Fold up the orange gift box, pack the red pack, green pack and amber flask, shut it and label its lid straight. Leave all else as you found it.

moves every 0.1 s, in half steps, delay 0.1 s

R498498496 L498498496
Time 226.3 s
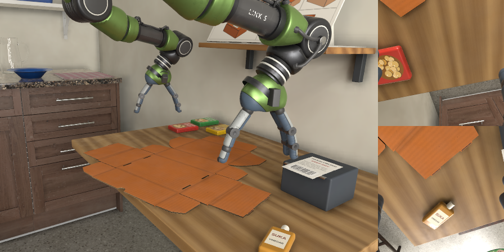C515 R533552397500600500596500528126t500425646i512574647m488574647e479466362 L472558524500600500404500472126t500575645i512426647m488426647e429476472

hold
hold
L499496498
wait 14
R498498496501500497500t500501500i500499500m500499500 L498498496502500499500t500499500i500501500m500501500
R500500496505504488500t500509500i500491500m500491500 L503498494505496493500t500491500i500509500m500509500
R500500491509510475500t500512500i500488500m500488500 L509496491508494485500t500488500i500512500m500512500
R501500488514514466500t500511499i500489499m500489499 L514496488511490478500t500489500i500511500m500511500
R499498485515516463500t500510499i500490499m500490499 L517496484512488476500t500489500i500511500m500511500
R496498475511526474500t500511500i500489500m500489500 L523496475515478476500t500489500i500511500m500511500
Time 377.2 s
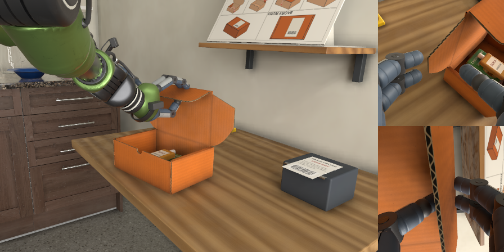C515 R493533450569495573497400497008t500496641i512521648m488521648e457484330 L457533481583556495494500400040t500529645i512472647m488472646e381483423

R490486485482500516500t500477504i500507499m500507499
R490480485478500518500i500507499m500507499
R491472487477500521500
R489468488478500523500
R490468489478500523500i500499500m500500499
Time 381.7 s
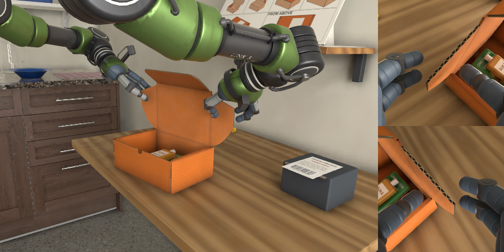C515 R521539430490564576599501513040t500471645i512528647m488528647e473482345 L467539481577564496495500400040t500529645i512472647m488472646e385483427

R497498499
hold
Rt500504500i500496500m500496500 Lt500497500i500504500m500503500
Rt500505500i500495500m500495500 Lt500496500i500505500m500504500
Rt500505500i500495500m500495500 Lt500496500i500505500
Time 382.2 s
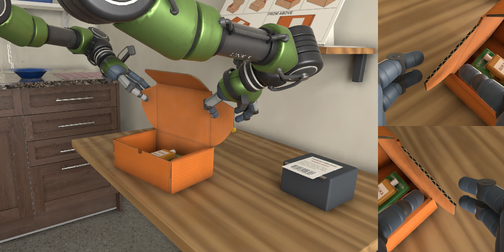C515 R521539430490564576599501513036t500473645i512526647m488526647e473482345 L467539481577564496495500400037t500528645i512474647m488473646e385482427

Rt500505500i500495500m500495500 Lt500496500i500505500m500504500
Rt500505500i500495500m500495500 Lt500496500i500505500m500504500
Rt500505500i500495500m500495500 Lt500496501i500505500m500504501
Rt500505500i500495500m500495500 Lt500496501i500505500m500504501
Rt500505500i500495500m500495500 Lt500496500i500505500m500504500
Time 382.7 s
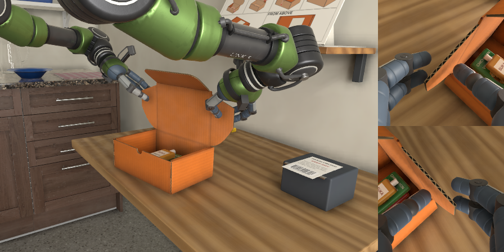C515 R521539430490564576599500513021t500481645i512519647m488519647e473482345 L467539481577564496495500400025t500522646i512482647m488478647e385482427

Rt500505500i500495500m500495500 Lt500494500i500505500m500506500
Rt500505500i500495500m500495500 Lt500494500i500505500m500506500
Rt500505500i500495500m500494500 Lt500495500i500505500m500505500
Rt500499500i500495500m500499500 Lt500494500i500505500m500506500
Rt500499500i500495500m500500499 Lt500494500i500505500m500501500
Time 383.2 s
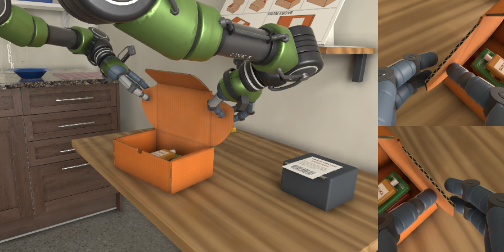C515 R521539430490564576599500513009t500487646i512512647m488514648e473482345 L467539481577564496495500400011t500514646i512489647m488485647e385482427

Ri500495500 Lt500499500i500505500
Ri500495500 Lt500498499i500501500m500503499
Rt500503499i500499499m500496499 Lt500494497i500502498m500508497
Rt500507497i500497498m500493498 Lt500490496i500505497m500510496
Rt500511496i500495497m500491497 Lt500488495i500506497m500511496
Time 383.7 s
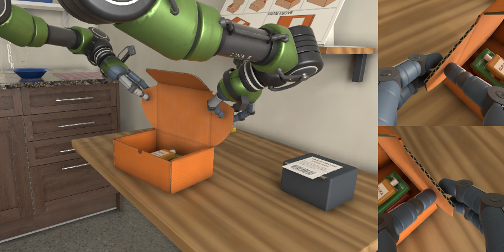C515 R521539430490564576599501513006t500487645i512506646m488514647e473482345 L467539481577564495494500400005t500511645i512494646m488486647e385482427

R496498497500502500500t500510496m500491497 L497498499501496502500i500505498m500511496
R489498492499516498500i500495498m500491497 L493498490501484502500
R479498486496530497500 L487498480502468504500t500491496i500505498
R469500480496544497500m500491497 L483498468504456503500
R464500478496550497500 L481498463503448505500
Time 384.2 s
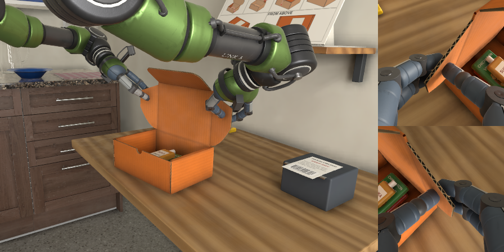C515 R520540429497565576600500504001t500490644i512504645m488512647e469483343 L466539479576565503503500400001t500509645i512495645m488487647e383483423

R460500480496554497500m500490496 L483500459502446504500
R459500486495554498500 L487500457500446504500
R456502489494554501500 L493502456497446504500
R453502493496552505500 L496502453496446505500
R448504496497552508500 L500504448492448502500
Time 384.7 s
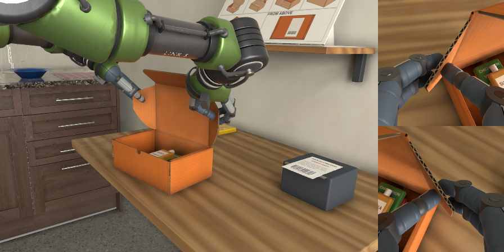C515 R513540426524568569595498469000t500491644i512504645m488512647e451484331 L463540473567568529538502407000t500508644i512495645m488487647e372484405

R444506500501550511500t500505498i500494497 L504506444488450499500t500494498i500506497m500511496
R437512506509546513500 L510510436487454489500
R434518507520540512500 L510518434490462481500
R437532497530526500500 L501532436502474470500i500508496m500506497
R443546482536516486500i500491496m500495498 L486546442516486467500
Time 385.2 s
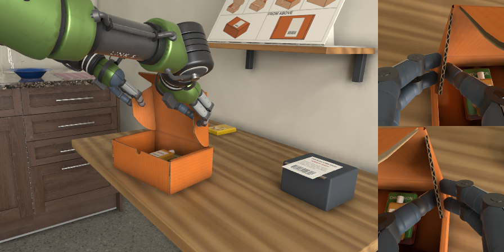C515 R503541426539567562581507442000t500491644i512506645m488508645e442482319 L465541462559567544564494424000t500508645i512493645m488491646e360482395

R455558469536508474500m500497499 L472560451527492466500t500493497i500510496m500502499
R464568465537506467500i500492497m500499500 L466568461534494466500i500509497m500501500
R473574466537504463500 L466574470539496466500
R482574469535504464500 L471574479538494469500
R492554477525504471500i500489496 L479556491531496477500i500511496m500501500
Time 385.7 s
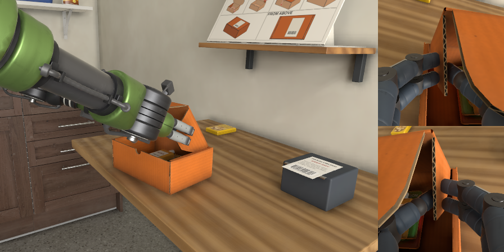C515 R494552421552542574579508439000t500490644i512507645m488507645e440480311 L460551454570543558567492426000t500508645i512492645m488492645e352480393

R500532487 L487534498
Ri500490496 Li500512495
Rm500498499
hold
R498500501500500500500 L502502499500500500500
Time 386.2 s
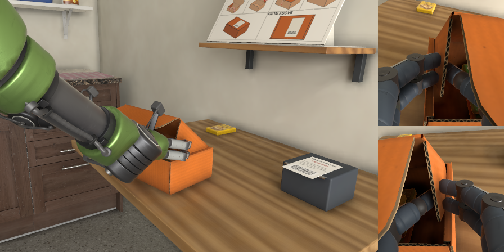C515 R494557419558530576579506438000t500490644i512505645m488508645e443481313 L458556453571530563568494426000t500508645i512493645m488491646e355481396

hold
hold
hold
L500500500
hold
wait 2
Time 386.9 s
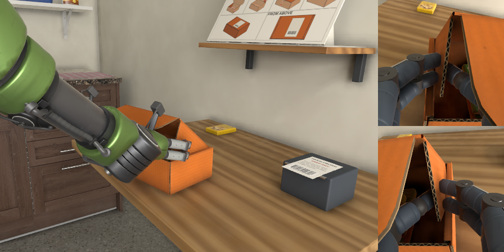C515 R494557419558530576578506438000t500490644i512505645m488508645e443481313 L458557453571531563568494427000t500508645i512493645m488491646e355481396

Rt500505498i500493497m500499499 Lt500494497i500510496
Rt500504499 Lt500498499i500504499m500501500
Rt500503499i500494498m500501500 Lt500501500i500499500m500499500
Ri500495498 Lt500502500i500498500m500498500
Rt500502499 Lt500503500i500497500m500497500
Rt500501500m500499500 Lt500504500i500497500m500496500
Lt500511500i500489500m500489500
Lt500514501i500483501m500483500
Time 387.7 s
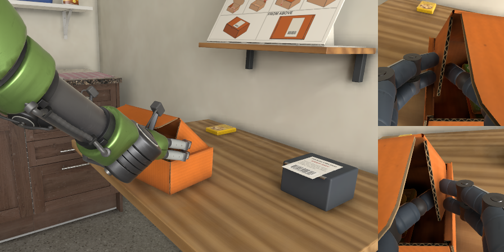C515 R494557419558530576578506438000t500490645i512506645m488509645e443481313 L458557453571531563568494427007t500512645i512489646m488487646e355481396

Rt500502499m500499500 Li500487501m500489501
Li500494500m500495500
Lt500503500i500499500
L489496492498512496500
L476496481495526496500
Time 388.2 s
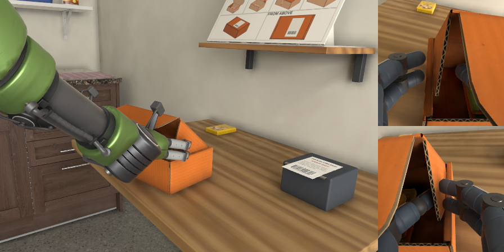C515 R494557419558530576579506438000t500489645i512506645m488508645e443481313 L458557453571531563567494426034t500525646i512475646m488475646e355481396

L464498469493540495500
L455500462490548494500
L449498477486546498500
L444496500479542502500
Rm500499499 L440492531470534511500
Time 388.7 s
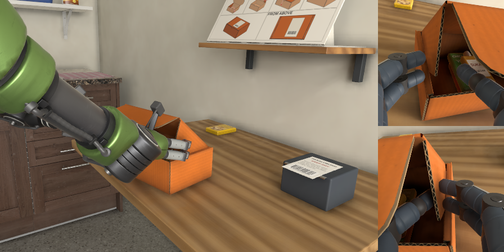C515 R494557419558530576578506438000t500489645i512506645m488508645e443481313 L452556448585530544549488413035t500526646i512475646m488475646e361481389

L436488554465528519500
L444478561468524526500
L460468557477522530500
L485450544493522533500
Rm500499500 L506436529508522537500
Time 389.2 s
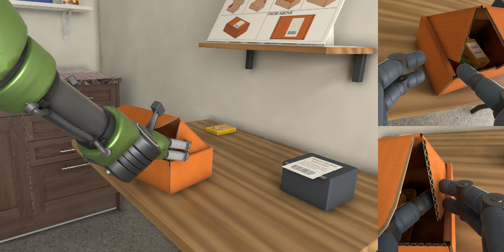C515 R494557419558530576579506438000t500489645i512505645m488508645e443481313 L441553455587546519533475409035t500526646i512475646m488475646e372482392

L521424518518522538500
R500500500 L529420512522522538500
L533424507524524537500
L534434500526524536500
L537446492527526534500
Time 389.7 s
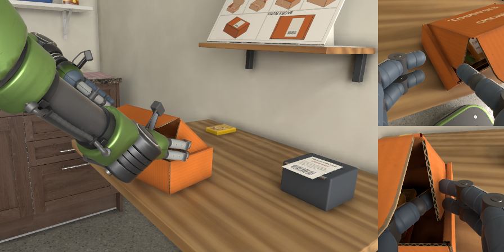C515 R494557419558530576579506438000t500489645i512505645m488508645e443481313 L444541459575565512523491403035t500526646i512475646m488475646e369482392

L535458481530526532500
L537470472531528529500
L538480464532528526500
L538488460532530526500
L538492455532530526500
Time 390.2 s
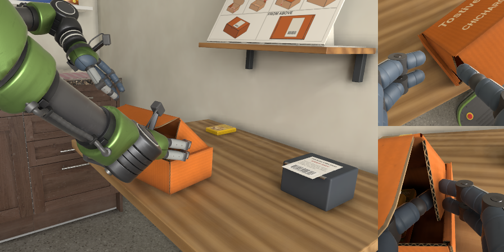C515 R494557419558530576578506438000t500489645i512505645m488508645e443481313 L451533456561578514505513401035t500526646i512475646m488475646e366483396

L537494454534530525500
L539494453533530524500
L538496451533530524500
L539496453531530525500
L539496453532530526500
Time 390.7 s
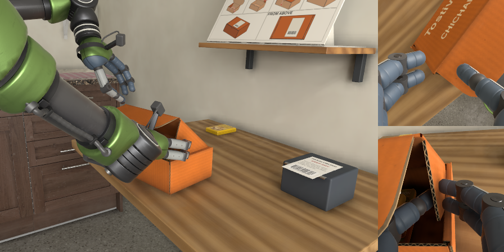C515 R494557419558530576579506438000t500489645i512505645m488508645e443481313 L458532447550584521482534408035t500526646i512475646m488475646e364483401

L539496453532530526500
L538496451532530526500
L536496452532530526500
L535498455531530525500
L534502457530528523500
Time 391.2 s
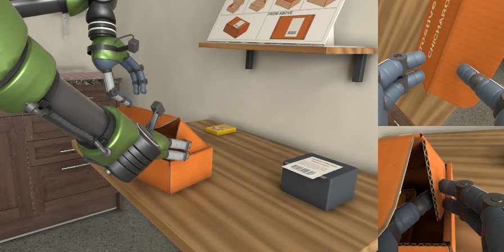C515 R494557419558530576578506438000t500489645i512505645m488508645e443481313 L465532439540586530457547423035t500526646i512475646m488475646e369484408

L531514473523522517500
L524530485514514510500
L514530497
L507520501
hold
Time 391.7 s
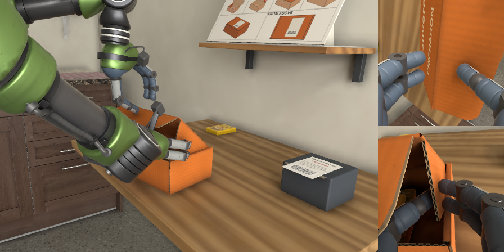C515 R494557419557530576579506438000t500489645i512505645m488508645e443481313 L471535434535586538442551437035t500526646i512475646m488475646e377484411

hold
hold
hold
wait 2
L498502501
hold
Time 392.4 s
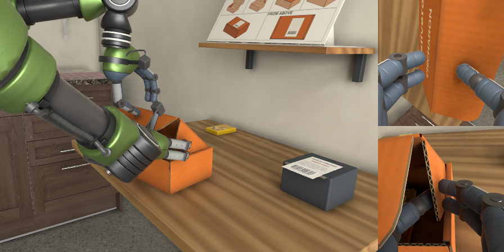C515 R494557419557530576579506438000t500489645i512505645m488508645e443481314 L471536434535586537442551437034t500526645i512475646m488475646e377484411

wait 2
Ri500496499
Rt500501500i500498500
Rt500499500i500501500m500501500
Rt500498500i500502500m500502500
Rt500497500i500503500m500504500
Rt500496500i500504500m500505500 Lt500501500
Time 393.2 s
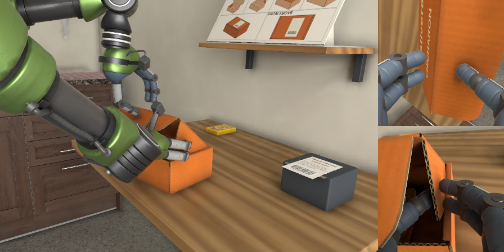C515 R494557419557530576579506438003t500487645i512507645m488509645e443481313 L471536434535586537442551437034t500526645i512475646m488475646e377484411

Rt500491500i500512501m500510501
Ri500512501m500509501
Rm500507501
hold
Ri500502500
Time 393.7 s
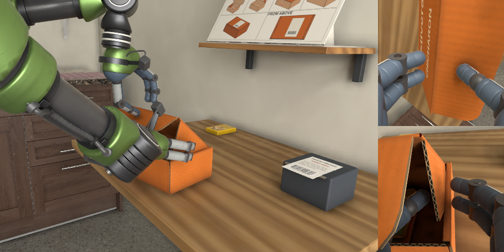C515 R494557419557530576579506438024t500478645i512519646m488519646e443481314 L471536434535586537442551437034t500526645i512475646m488475646e377484411

R490498489503490501500
R481496476505476504500i500501500
R473496465505464506500
R467498459505458509500
R475498457502456512500
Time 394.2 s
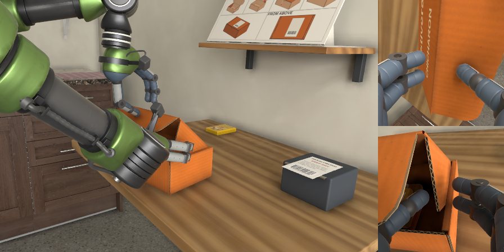C515 R492556416548529583585509448025t500478645i512521646m488520646e440481315 L471536434535586537442551437034t500526645i512475646m488475646e377484411

R488498455499460516500
R513494452493466522500
R538490447485472528500
R557488445480476531500
R568486444476478533500
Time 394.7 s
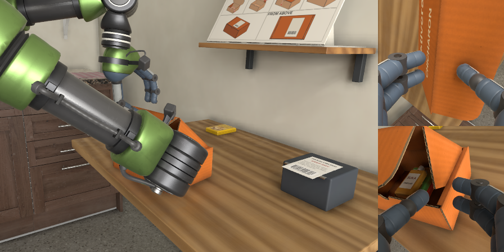C515 R492556407522536591593519470025t500478645i512521646m488520646e436481325 L471536434535586537442551437035t500526645i512475646m488475646e377484411

R556490457482484525500
R535492473489492517500
Lt500500501
hold
hold
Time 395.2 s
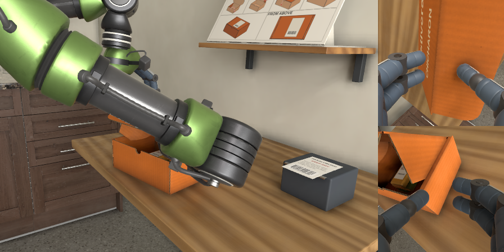C515 R500555400509547588592530475025t500478645i512521646m488520646e442483332 L471536434535586537442551437035t500526646i512475646m488475646e377484411

hold
hold
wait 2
R498500501 Lt500501499
hold
hold
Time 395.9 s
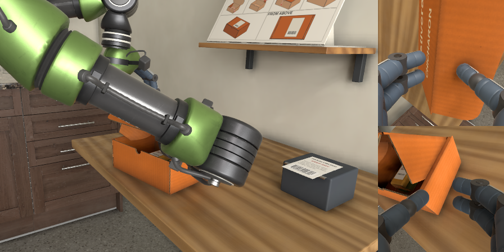C515 R500554401509547588592530475025t500478645i512521646m488520646e442483332 L471536434535586537442551437035t500526646i512475646m488475646e377484411

hold
R525494521487504505500
R551488546472510508500
R575482565461514511500
R581480573457516513500
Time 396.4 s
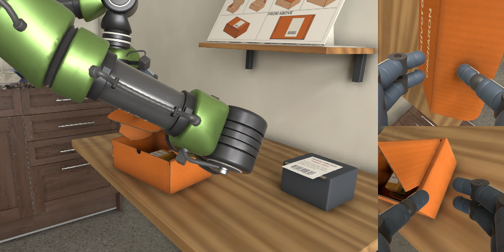C515 R504554404510554584591530470025t500478645i512521646m488520646e444483332 L471536434535586538442552437035t500526645i512475646m488475646e377484411

R585480575456518516500 Lt500500501
R585480575456518516500
R581482577456518514500
R573484579457516513500
R554490587461516511500
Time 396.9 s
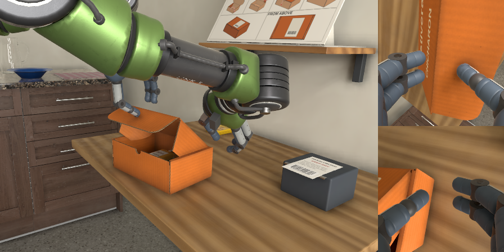C515 R520551418511577563583527452025t500478645i512521646m488520646e456484335 L471536434535586537442551437035t500526646i512475646m488475646e377484411

R531494594465514511500
R500504604471510509500
R470512611475508508500
R448520617479506507500
R435524617481504507500 Lt500499499
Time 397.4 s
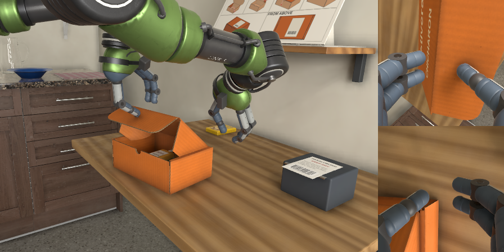C515 R524552437510590543577520440025t500478645i512521646m488520646e469483346 L471536434535586537442551437035t500526646i512475646m488475646e377484411

R427526610487502505500
R418526597490502503500
R411528580
R406528567
R408526553
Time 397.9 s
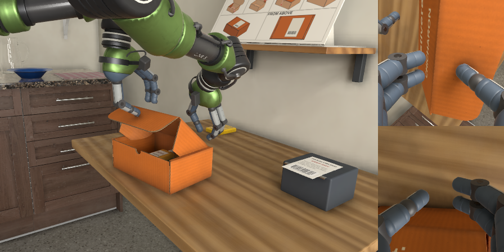C515 R509558457508593535576517437025t500478645i512521646m488520646e473480358 L471536434535586537442551437034t500525645i512475646m488475646e377484411

R415522540
R429518519 Lt500501501
R447514503
R467508493
R483502493
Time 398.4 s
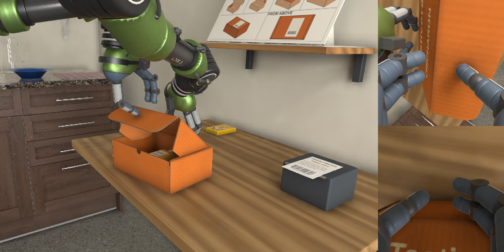C515 R495562463508593535576517437025t500478645i512521646m488520646e469480361 L471536434535586537442551437034t500525645i512475646m488475646e377484411

Lt500502500
Rm500501500
R496500497498500501500
Lt500502501
hold
hold
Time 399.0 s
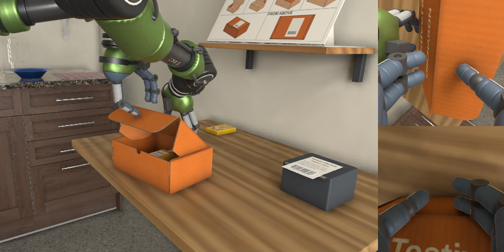C515 R494562463508593535576517437026t500478645i512521646m488521646e468480360 L471536434535586537442551437034t500526645i512475646m488475646e377484411

L503514505
Rm500500501 L507528510
L509540513505502497500
L508544511511502492500t500501500
Rm500499500 L503540505520500483500
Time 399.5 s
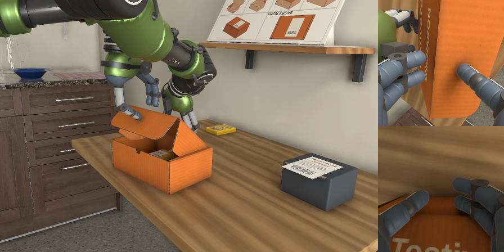C515 R494562462508594534576517437026t500478645i512521646m488522647e468480360 L472539435535586538442552437035t500527646i512475646m488475646e378484411

L498536501527500474500
L496528497533500469500
L496524497536500465500t500499500
L499520498538500464500
Rm500499499 L499518498536500465500t500499500
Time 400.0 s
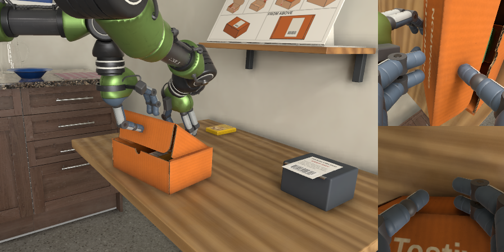C515 R494562462508594534576517437026t500478645i512521646m488522647e468480360 L472546436547572551451569447036t500527646i512475646m488475646e370484410

L500512500526502473500t500499500
L502506499
hold
hold
Rm500499500
